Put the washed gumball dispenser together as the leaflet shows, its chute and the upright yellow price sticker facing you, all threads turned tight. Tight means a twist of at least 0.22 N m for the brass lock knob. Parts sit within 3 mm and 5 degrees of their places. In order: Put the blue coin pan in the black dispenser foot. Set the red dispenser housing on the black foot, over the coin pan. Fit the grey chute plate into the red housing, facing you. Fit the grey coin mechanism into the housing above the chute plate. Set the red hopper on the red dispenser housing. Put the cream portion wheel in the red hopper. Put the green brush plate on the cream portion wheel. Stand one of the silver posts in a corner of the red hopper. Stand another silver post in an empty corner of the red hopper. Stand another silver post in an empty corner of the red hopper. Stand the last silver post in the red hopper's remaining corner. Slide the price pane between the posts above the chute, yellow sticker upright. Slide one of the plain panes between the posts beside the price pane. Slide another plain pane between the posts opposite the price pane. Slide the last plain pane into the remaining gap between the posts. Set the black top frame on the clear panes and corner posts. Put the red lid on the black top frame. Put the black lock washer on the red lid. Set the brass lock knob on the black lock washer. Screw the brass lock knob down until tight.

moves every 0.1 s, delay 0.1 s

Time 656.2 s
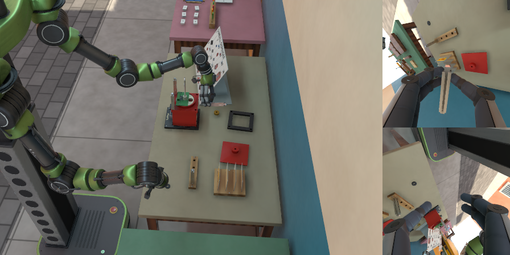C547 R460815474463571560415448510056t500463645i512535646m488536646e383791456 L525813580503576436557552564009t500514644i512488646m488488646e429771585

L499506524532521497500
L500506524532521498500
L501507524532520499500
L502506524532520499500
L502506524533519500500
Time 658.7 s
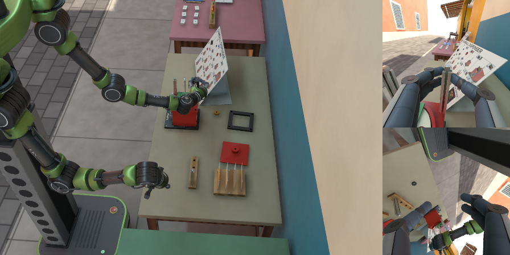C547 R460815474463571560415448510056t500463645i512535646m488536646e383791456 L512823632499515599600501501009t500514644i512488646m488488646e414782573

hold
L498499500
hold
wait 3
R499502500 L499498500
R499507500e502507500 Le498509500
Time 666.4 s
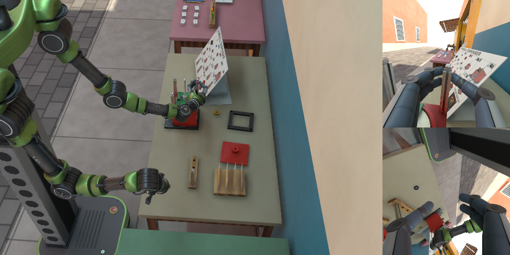C547 R460824474464571560415448510044t500469646i512530646m488531647e384801456 L512827632501499600600500499010t500515645i512488646m488488646e414792573

Rt500502500i500499500m500498500 Lt500503499i500497499m500497499
Rt500507498i500495499m500495499 Lt500507500i500491500m500492500
Rt500515495i500488497m500488497 Lt500508500i500491500m500490500
Rt500501500i500499500m500499500 Lt500505500m500493500
Rt500494502i500504501m500503501 Lt500502501
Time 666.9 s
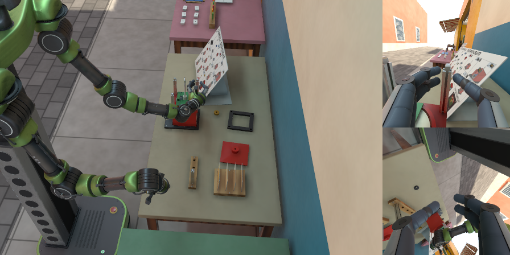C547 R460824474463571560415448510021t500482643i512520645m488520645e384801456 L512828632501499600600500499026t500523645i512480646m488480646e414792573

Ri500506502m500506502 Lm500499500
R499498501502501500500 L498499498
R501494504506503500500t500498501 L498498495
R504489509512506501500 L498498490
R508486516518509502500 L499497484
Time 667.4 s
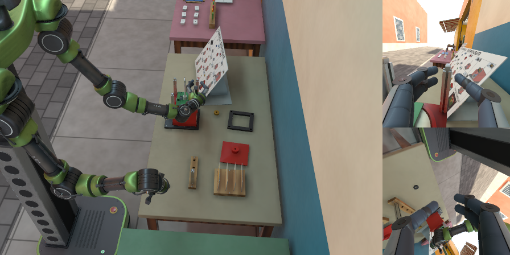C547 R460824474464570562415448510030t500476645i512523646m488523646e383801456 L511828632501499600600500499031t500525646i512476646m488477646e414793573

R512485522524511503500 L498494475500501498500
R515486527529514505500 L496490461500503496500
R516489529532515508500 L490482452500504492500
R516492529533516510500 L482470448501506488500
R515495527532516512500 L470460454501508485500
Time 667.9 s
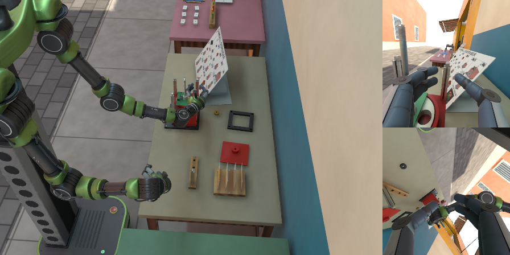C547 R465819484472545585419441505031t500475646i512523646m488523646e383801455 L511825621503499600600496497031t500525646i512476646m488477646e410795569

R514498526532516514500 L459452466501509482500
R513501524531515516500 L449450481501510481500
R512504522531515517500 L442451496501510480500
R512506520530514519500 L439458507501510481500
R512508518530514520500 L441467513501509482500
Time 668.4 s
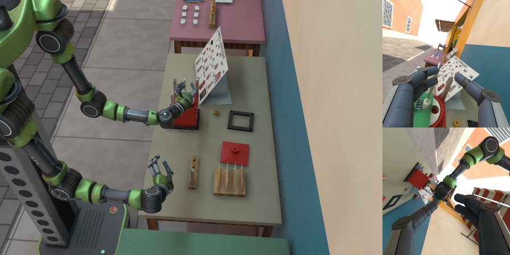C547 R471817494487500599432427491031t500475646i512523646m488523646e382801455 L496808608515497599595474485031t500525646i512476646m488477646e386803568

R511509516529514521500 L447477515502507485500
R511511515528513522500 L456486515502505489500
R510512514528513523500 L466492512502504492500
R511512513527512524500 L476495509501503494500
R511513512527511525500 L484497506
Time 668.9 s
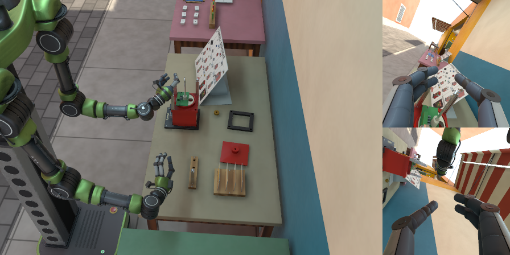C547 R477819501510461591451418470031t500475646i512523646m488523646e380802457 L477799613524493597587457475031t500525646i512476646m488477646e362805571

R512513511526511525500 L491497504500501497500
R512514511526511526500 L495498502
R512514511525510526500
R512514510525510527500
R513514509525510527500
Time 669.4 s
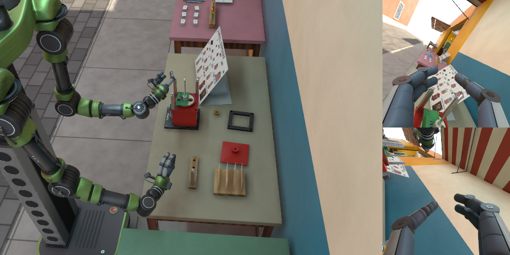C547 R482824505540440569474420446031t500475646i512523646m488523646e379802460 L473798615526492596584453474031t500525646i512476646m488477646e358804571

R513515508525510527500
R513515508525510527500
R514515507524509528500
R514515507524509528500
R515515506524509528500
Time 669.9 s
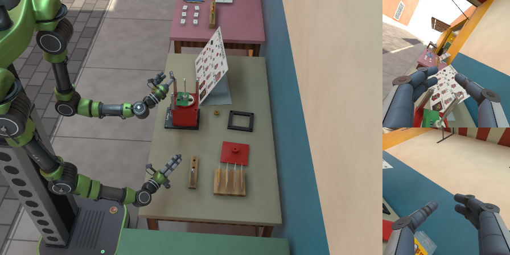C547 R489830508570442541492436423031t500475646i512523646m488523646e377803463 L473798615525491596584453474031t500525646i512476646m488477646e358804571

R515516506524509528500
R514516505523509529500
R514516504523509529500
R514516504523510529500
R514517503523510529500
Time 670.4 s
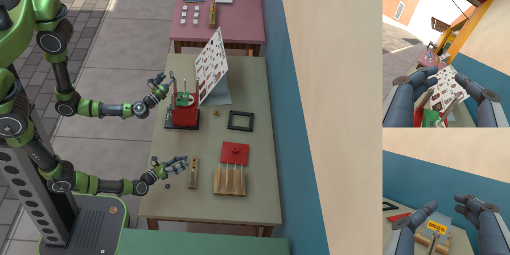C547 R496837509592465515501463407031t500475646i512523646m488523646e374803465 L473798615525491596584453474031t500525646i512476646m488477646e358804571

R514517502521510528500
R512516501519509526500
R510514500517508522500
R507512500514507518500
R504510499510505514500
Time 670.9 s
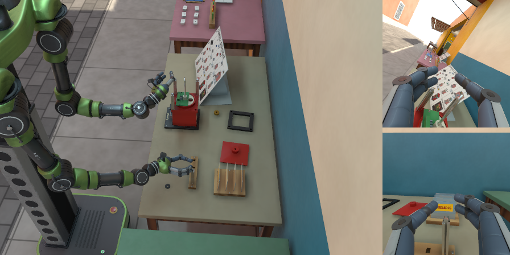C547 R502844510600499498497490401031t500475646i512523646m488523646e374803467 L473798615525491596584453474031t500525646i512476646m488477646e358804571

R502506499507504510500
hold
R500502500502501503500
hold
R499500500501500501500
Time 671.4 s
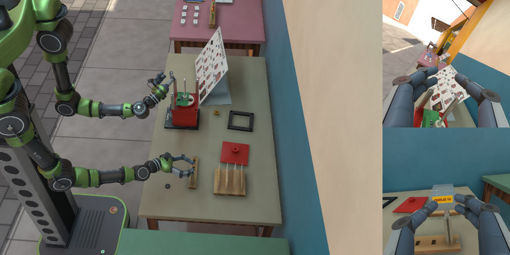C547 R503847509599513493493499400031t500475646i512523646m488523646e374803467 L473798615525491596584453474031t500525646i512476646m488477646e358804571

hold
hold
hold
hold
R499502500
R500506500
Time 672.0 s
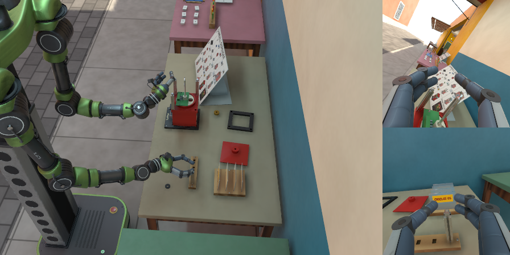C547 R503848509599514493493500400031t500475646i512523646m488523646e374803467 L473798615525491596584453474031t500525646i512476646m488477646e358804571

R500511500
R500515500
R499521499
R499526499
R499524499
